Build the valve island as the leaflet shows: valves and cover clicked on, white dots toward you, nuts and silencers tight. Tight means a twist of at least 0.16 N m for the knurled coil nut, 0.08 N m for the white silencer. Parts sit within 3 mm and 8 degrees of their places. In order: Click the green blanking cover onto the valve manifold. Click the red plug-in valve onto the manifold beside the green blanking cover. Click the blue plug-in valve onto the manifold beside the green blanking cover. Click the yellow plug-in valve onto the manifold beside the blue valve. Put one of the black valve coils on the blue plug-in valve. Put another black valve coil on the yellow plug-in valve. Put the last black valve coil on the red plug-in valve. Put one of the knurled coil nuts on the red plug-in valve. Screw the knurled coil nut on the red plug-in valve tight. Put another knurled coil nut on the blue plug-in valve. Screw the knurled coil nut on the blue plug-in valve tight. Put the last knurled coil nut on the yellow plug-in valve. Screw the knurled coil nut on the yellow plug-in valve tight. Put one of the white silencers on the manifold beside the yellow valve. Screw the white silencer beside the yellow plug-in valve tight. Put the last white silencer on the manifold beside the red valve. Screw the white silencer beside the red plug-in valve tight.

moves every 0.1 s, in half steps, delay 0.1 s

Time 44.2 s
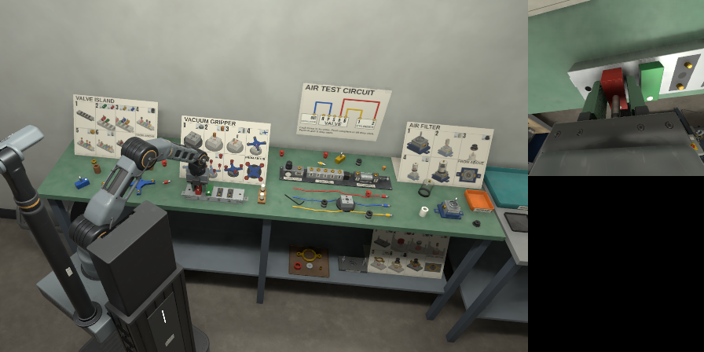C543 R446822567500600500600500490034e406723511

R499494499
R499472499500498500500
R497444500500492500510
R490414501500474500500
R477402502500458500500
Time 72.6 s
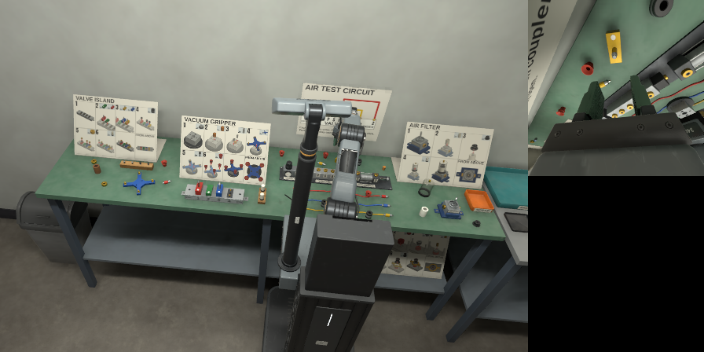C543 R621807633500600499571499429044e602733556

R510538507
R501520501500504500500
R500508500
hold
hold
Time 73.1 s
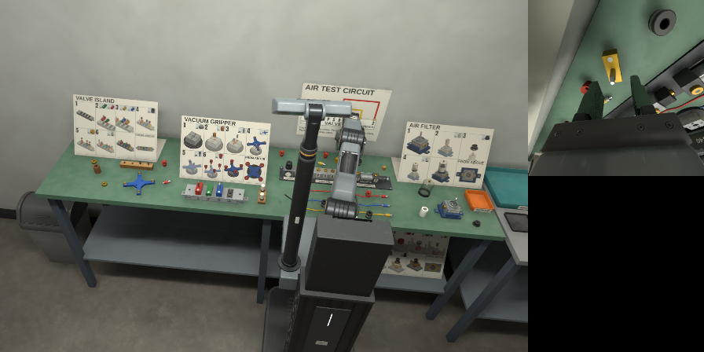C543 R623814634500600499567500426044e603737557

hold
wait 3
R497518503
R493538504
R493550504
R496548501
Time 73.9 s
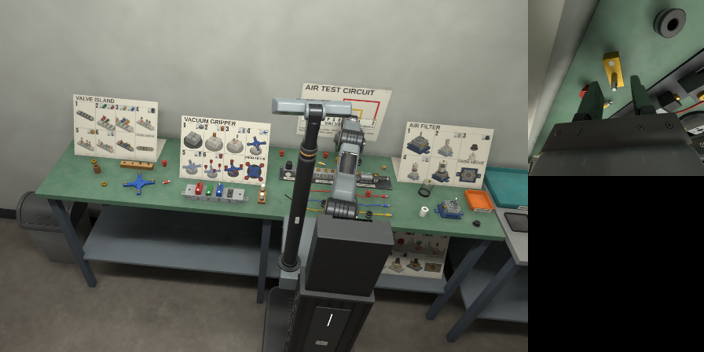C543 R622821635500600499567500426044e603740559

R497544500
R500538500
R500526500
R500516500
R500508500
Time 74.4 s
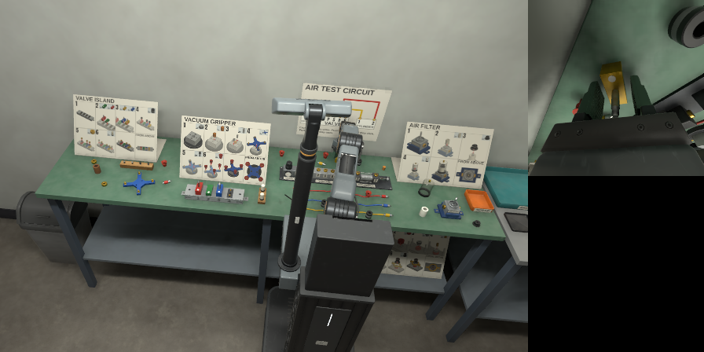C543 R622829635500600499567500426044e604745560

hold
hold
R500498500500500500473
hold
hold
R500500500
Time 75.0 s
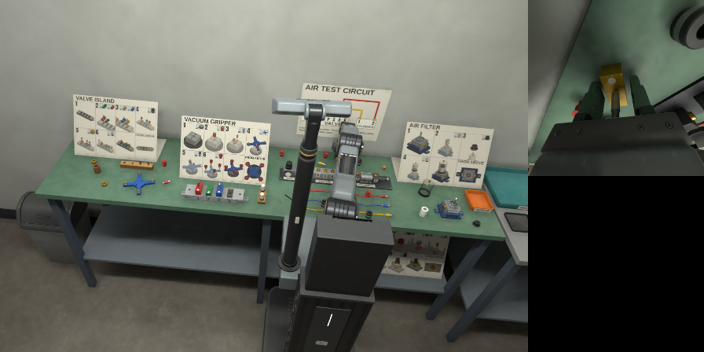C543 R622830635500600499567500426033e604745560

hold
hold
hold
hold
R500472500500492500500
R500444500500480500500
